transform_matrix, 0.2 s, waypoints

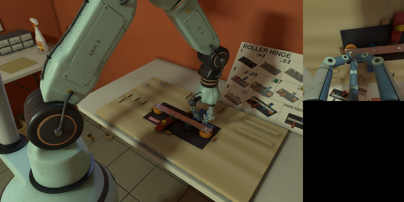R 431 -175 109, 0 0 -100, 62 79 0, 12, tips 0 -13 147, 14 9 146, -11 7 146. Base. Camera -188 -453 650, 62 54 -57, 64 -77 -4
matrix: -0.788 0.616 -0.005 0.431 0.616 0.788 0.002 -0.175 0.005 -0.001 -1.000 0.109; gripper: 0.012; thumb: 0.000 -0.013 0.147; index: 0.014 0.009 0.146; middle: -0.011 0.007 0.146
base: 0.000 0.000 0.000

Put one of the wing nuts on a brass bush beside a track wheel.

matrix: -0.787 0.617 -0.001 0.436 0.617 0.787 -0.004 -0.186 -0.002 -0.004 -1.000 0.100; gripper: 0.000; thumb: 0.000 -0.008 0.144; index: 0.006 0.003 0.143; middle: -0.005 0.004 0.143
